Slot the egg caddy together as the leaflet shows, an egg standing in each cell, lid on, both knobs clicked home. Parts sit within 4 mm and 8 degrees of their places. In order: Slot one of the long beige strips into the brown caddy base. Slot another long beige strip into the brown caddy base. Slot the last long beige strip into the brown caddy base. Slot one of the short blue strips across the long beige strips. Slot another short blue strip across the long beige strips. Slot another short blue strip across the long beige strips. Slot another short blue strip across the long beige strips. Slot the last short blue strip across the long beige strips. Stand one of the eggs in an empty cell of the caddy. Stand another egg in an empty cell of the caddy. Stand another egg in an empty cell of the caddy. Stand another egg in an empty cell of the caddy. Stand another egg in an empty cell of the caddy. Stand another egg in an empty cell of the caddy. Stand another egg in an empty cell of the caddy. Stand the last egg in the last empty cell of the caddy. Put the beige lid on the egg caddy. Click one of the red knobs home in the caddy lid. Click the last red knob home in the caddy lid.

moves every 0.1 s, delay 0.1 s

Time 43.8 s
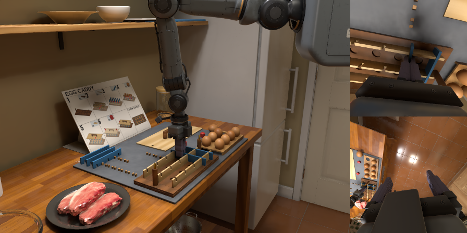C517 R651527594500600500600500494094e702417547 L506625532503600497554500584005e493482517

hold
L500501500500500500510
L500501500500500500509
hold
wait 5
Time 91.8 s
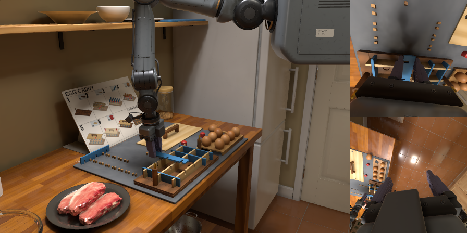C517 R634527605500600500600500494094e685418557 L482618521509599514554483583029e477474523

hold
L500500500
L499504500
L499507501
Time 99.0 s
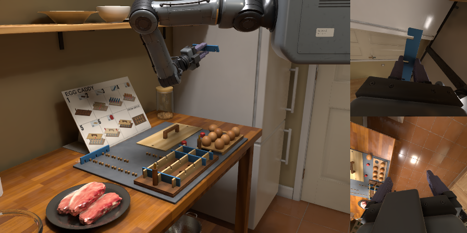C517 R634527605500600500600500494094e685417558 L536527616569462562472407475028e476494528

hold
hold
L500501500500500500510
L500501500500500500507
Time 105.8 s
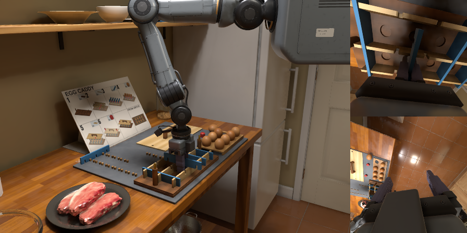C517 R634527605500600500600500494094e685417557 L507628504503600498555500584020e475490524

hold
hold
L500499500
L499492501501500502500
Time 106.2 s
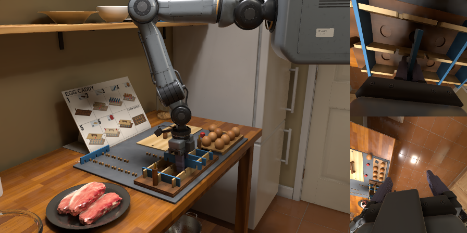C517 R634527605500600500600500494094e685417557 L507628504503600498555500584014e475489524

L498484501502500504500
L497481502
L497482503
L492486505
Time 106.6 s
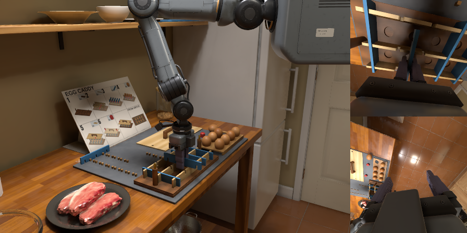C517 R634527605500600500600500494094e685417557 L506621505500600500555500584014e476482523

L489491507e502483495
L488495508
L489498507
L493499504
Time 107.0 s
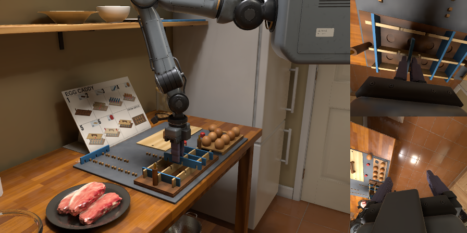C517 R634527605500600500600500494094e685417558 L501617508500600500555500584014e476476521

hold
hold
L500500500500500500486
hold
hold
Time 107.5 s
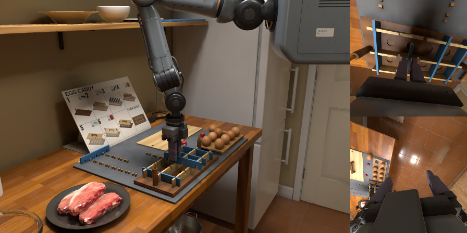C517 R634527605500600500600500494094e685417558 L500617509500600500555500584014e477476521

hold
hold
hold
L500491501
L499484504
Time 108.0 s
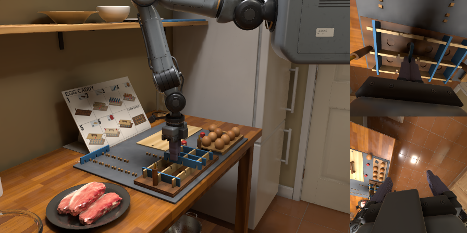C517 R634527605500600500600500494094e685417558 L500617509500600500555500584005e477476521

L497487511
L496494519
L496500520
L497504517
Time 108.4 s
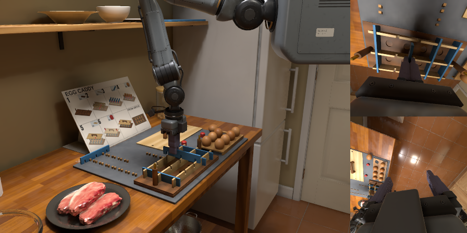C517 R634527605500600500600500494094e685417558 L499612515500600500555500584005e478469521

L498507512
L498508507500499500500
L499505503
hold
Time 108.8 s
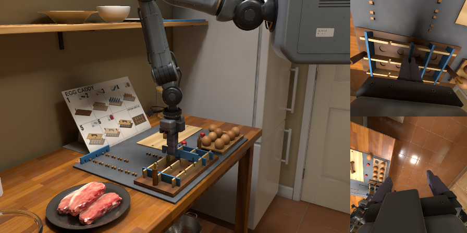C517 R634527605500600500600500494094e685417558 L498615519500600500554500584005e477472521

L500500500
hold
hold
L500506500
L500512500
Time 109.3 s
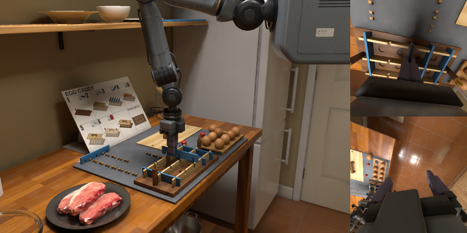C517 R634527605500600500600500494094e685417558 L498616519500600500554500584005e477473521

L500513500
L500511500
L500510500
L500510500
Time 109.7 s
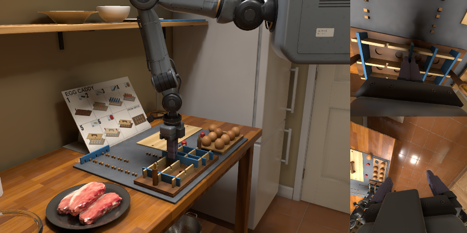C517 R634527605500600500600500494094e685417558 L498621519500600500554500584005e476478522

L500509500
L500508499
L500505499
hold
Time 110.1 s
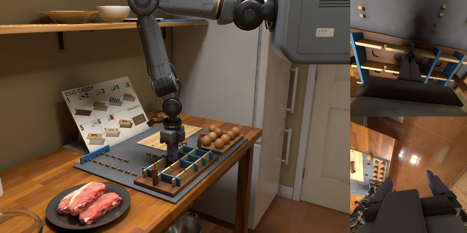C517 R634527605500600500600500494094e685417558 L498625519500600500554500584005e476481523

L500501500
hold
L500501500500501500510
L500501500500501500509
L500501500500500500500
hold
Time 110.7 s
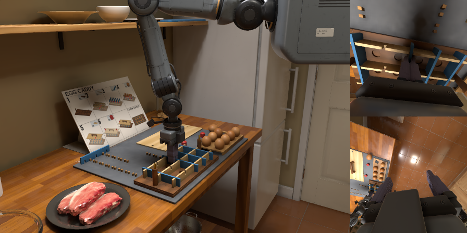C517 R634527605500600500600500494094e685417558 L498625519500600500555500584005e476482523

hold
hold
L499498500
L500487500
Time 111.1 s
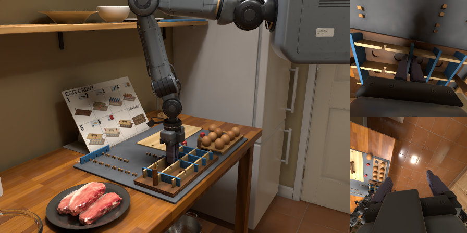C517 R634527605500600500600500494094e685417558 L498625519500600500554500584014e476482523

L499474501500500500510
L493463502500498500500
L485460504500494500500e512455488
L470473507500485500500e510466488
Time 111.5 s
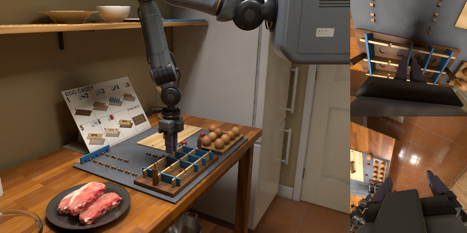C517 R634527605500600500600500494094e685417558 L496612520500600500552500585014e478471521

L458489510500477499500
L451501512500473499500
L450507512500472500500
L450509512500472500500
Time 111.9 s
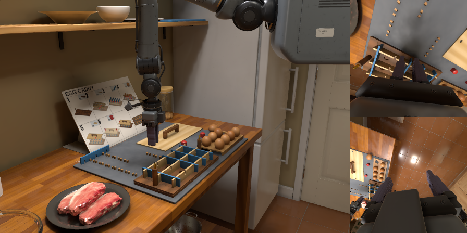C517 R634527605500600500600500494094e685417557 L474609525500600500515500599024e480464518

L450509513500472500500
L450509513500472501500
L451509512500472501500
L450509512500472501500
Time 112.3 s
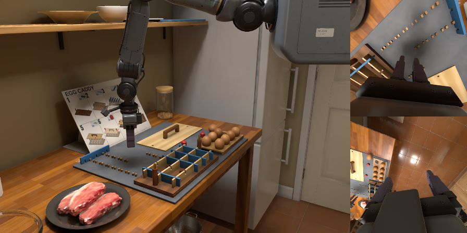C517 R634527605500600500600500494094e685417557 L455612529500600500477500597024e478469518

L450509512500472501500
L452509512500473500500
L454509511500474500500
L458508510500477501500
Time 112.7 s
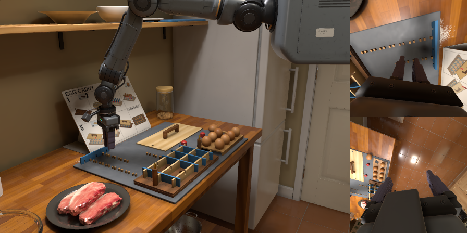C517 R634527605500600500600500494094e685417557 L431617535501600500435500576024e475484523

L463507509500480501500
L468507508500483501500
L474507506500487501500
L482508504500492501500
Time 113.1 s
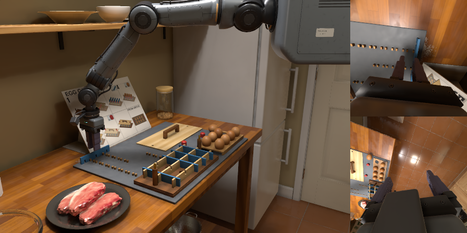C517 R634527605500600500600500494094e685417557 L417620538500600500418500557024e476497528

L488507502
L494504501500499500500
hold
hold
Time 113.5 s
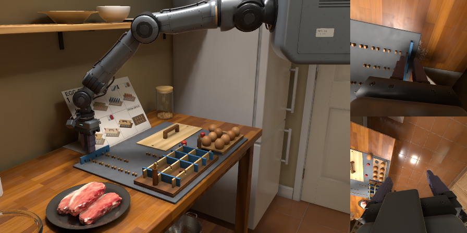C517 R634527605500600500600500494094e685417557 L414622539500600500416500554024e476503529

hold
L501508500
L501514500
L501516500
L499512500500500500476
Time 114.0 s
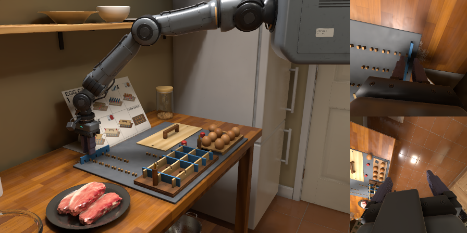C517 R634527605500600500600500494094e685417557 L414625539500600500416500554024e477506530

L500508500
L500504500
L499501500
hold
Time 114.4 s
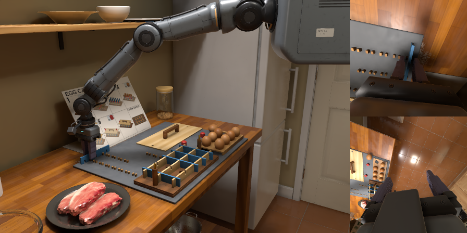C517 R634527605500600500600500494094e685417557 L414629539500600500416500554020e478511531

hold
hold
hold
L500488500
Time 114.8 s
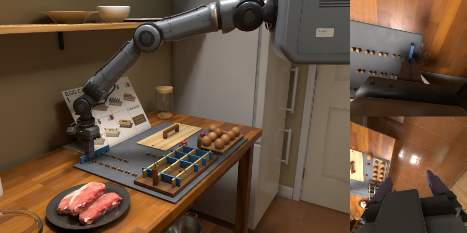C517 R634527605500600500600500494094e685417557 L414629539500600500416500554005e478511531

L500473500
L500460499
L504454498500501500500
L512456495500506500500
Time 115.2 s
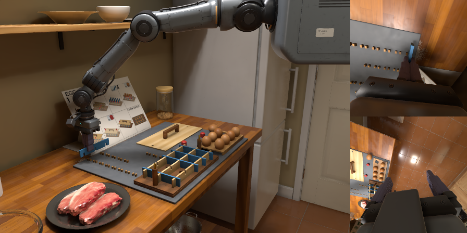C517 R634527605500600500600500494094e685417557 L414616539500600500416499554005e475493526

L521463491500511499500e502453475
L527477489499515499500
L529490488500517499500
L530497487500518499500
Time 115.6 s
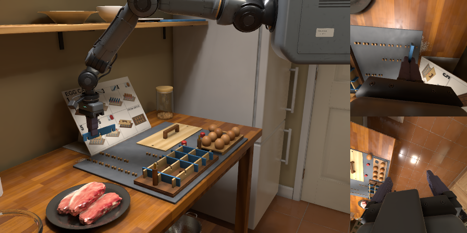C517 R634527605500600500600500494094e685417557 L423602535500600500427500569005e477476517

L529499487500518500500
L529500488500518500500
L527500489500517499500
L516499492500510499500
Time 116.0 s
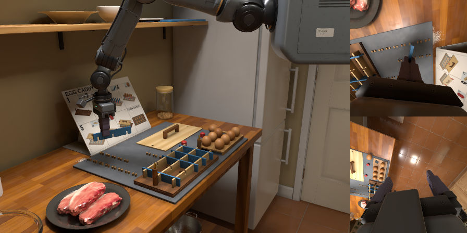C517 R634527605500600500600500494094e685417557 L436602530500600500449500586005e479468515

L506499497500503500500
L501500500
hold
hold
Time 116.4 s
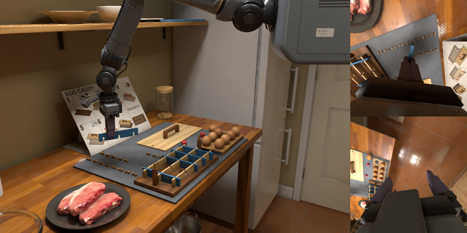C517 R634527605500600500600500494094e685417557 L439602528500600500454500589005e479467514

hold
L512500494500508500500
L524500489500515500500
L529500487500518500500
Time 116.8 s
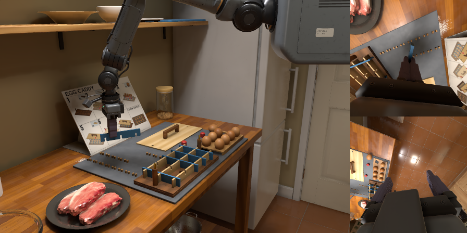C517 R634527605500600500600500494094e685417557 L444602526500600500464500593005e480465514

L529499488500518499500
L529499487500518499500
L529499487500518500500
L529500487500518500500
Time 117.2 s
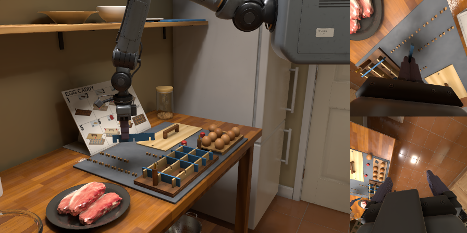C517 R634527605500600500600500494094e685417557 L457602520500600500491500600005e482460514

L529500488500518499500
L529499487500518499500
L529499488500518500500
L529500488500517500500
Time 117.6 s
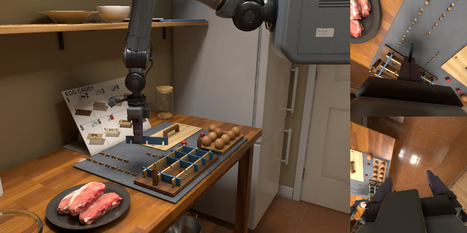C517 R634527605500600500600500494094e685417557 L470601515500600500519500598005e483457515

L529500488500517500500
L529501487500518500500e501499498
L529503487500518499500e499503499
L527510489500515499500
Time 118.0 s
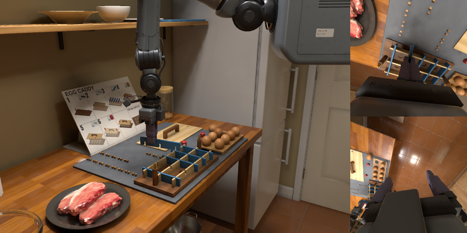C517 R634527605500600500600500494094e685418557 L481602510500600500542500591005e483456515

L523517490500511500500
L515523493500506500500
L506524497
L501520500
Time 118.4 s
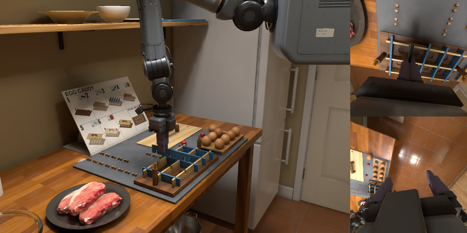C517 R634527605500600500600500494094e685417557 L490610506500600500554500584005e480464517

L500514500
L500508500
hold
hold
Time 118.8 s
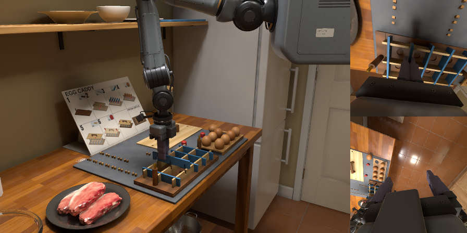C517 R634527605500600500600500494094e685417557 L490615506500600500554500584005e478471518

hold
L499506500
L499512500500501500500
L500513500
L500511500
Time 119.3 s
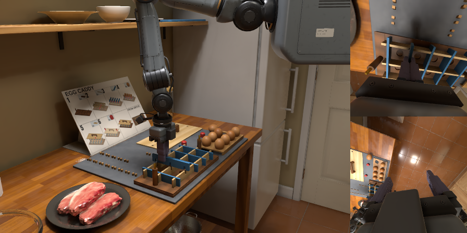C517 R634527605500600500600500494094e685417557 L489619506500600500555500584005e477475519

L500510500
L500510500
L500510500
L500509500
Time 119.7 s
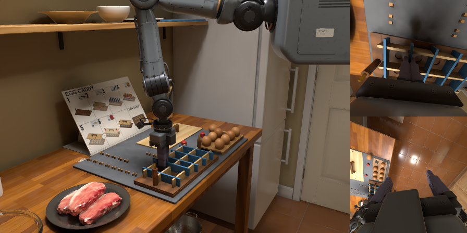C517 R634527605500600500600500494094e685417557 L489623507500600500555500584005e476480520

L500505500
hold
L500501499
hold
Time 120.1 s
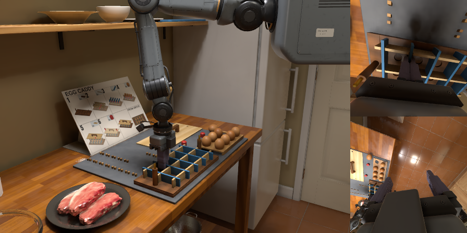C517 R634527605500600500600500494094e685417557 L489625507500600500555500584005e476481521

L500501499500500500510
L500501499500500500509
hold
hold
hold
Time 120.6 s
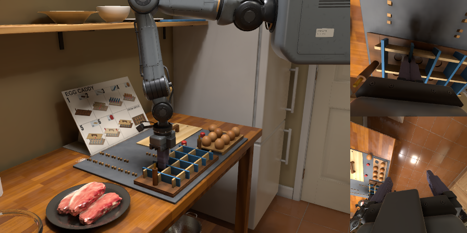C517 R634527605500600500600500494094e685417557 L489625507500600500555500584006e476482521

hold
L500498500
L500486501
L500473502500500500540
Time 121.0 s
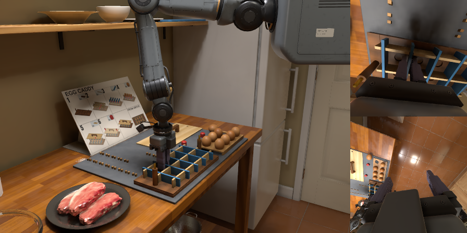C517 R634527605500600500600500494094e685417557 L490624506500600500555500584014e476479520

L502463510501502501500
L506462523503505502500e511458488
L509475537506510503500e508473491
L512491549508514504500e502493497
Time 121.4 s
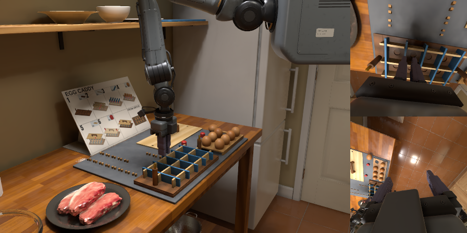C517 R634527605500600500600500494094e685417557 L491609513497600503559499581024e480464516

L514500555508516505500e498506501
L513503556509516506500
L513504555509516506500
L514503556509516506500
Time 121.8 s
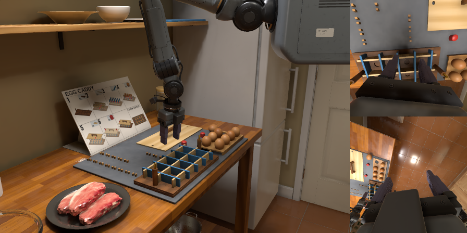C517 R634527605500600500600500494094e685417557 L496608534492599515575496566054e479466517

L514503556509516506500
L514503554509516506500
L513503553509516506500
L512503551509515505500
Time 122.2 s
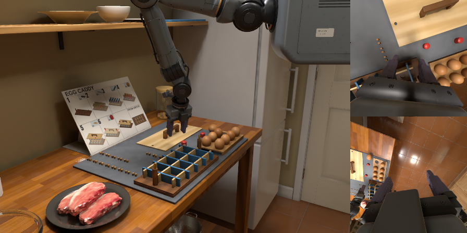C517 R634527605500600500600500494094e685417557 L502610558489595531589496545054e477475520

L512503546508513505500
L510503539506511504500
L509505530504508503500
L506507522503505502500
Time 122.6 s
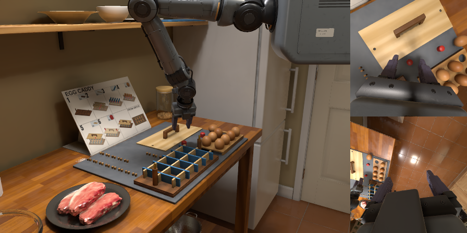C517 R634527605500600500600500494094e685417557 L507611580490589544597499524054e475487525

L504505512
hold
L499500500
hold
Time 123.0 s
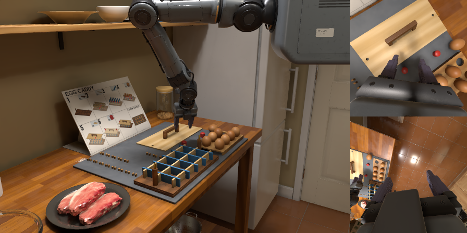C517 R634527605500600500600500494094e685417557 L509613585490588546598500521054e475489526

hold
hold
B498496500
B492486500
B484472500
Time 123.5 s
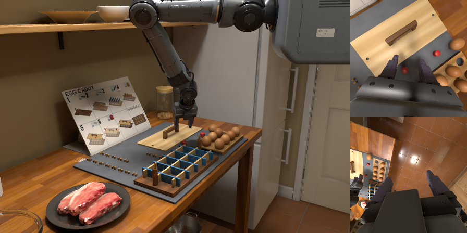C517 R636527604500600500600500494094e688417556 L510613584490588546598500521054e478489525

B478461500
B475456500
B476458500
L500500500 B481465500
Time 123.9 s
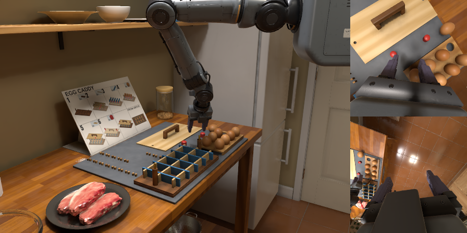C517 R654527592500600500600500494094e705417545 L528613572490588546598500521054e495489514

B488478500
hold
hold
hold
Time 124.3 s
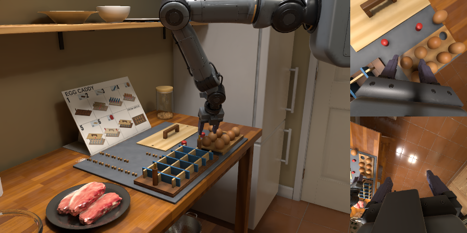C517 R660527589500600500600500494094e711417541 L534613568490588546598500521054e501489510

hold
hold
L501506500
L501512499
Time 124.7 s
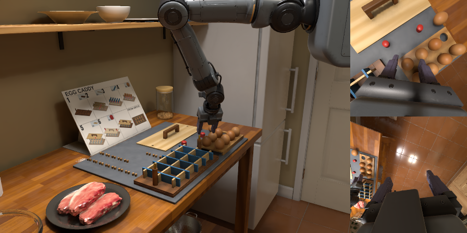C517 R659527589500600500600500494094e710417541 L533614569490588546598500521054e500490511

L502517499
L500518500500500501482
L500514500
L500507499500500500500
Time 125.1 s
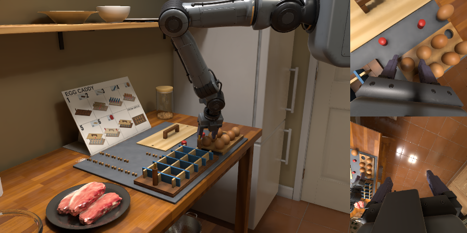C517 R659527589500600500600500494094e710417541 L534621569490588546598500521053e501496513

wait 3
L500500500500500500495
hold
hold
L500487500500500500508
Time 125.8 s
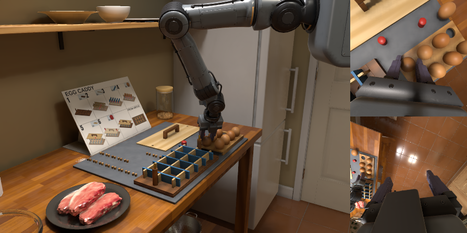C517 R659527589500600500600500494094e710417541 L534621569490588546598500521039e501497513

L500473499
L497460497
L495454494
L488455485
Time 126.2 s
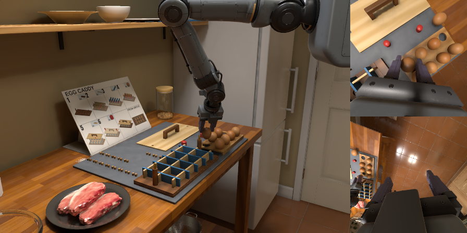C517 R659527589500600500600500494094e710417541 L533608567490588546598500521040e500487510

L482462476
L475476466e511457478
L471491461
L469502458
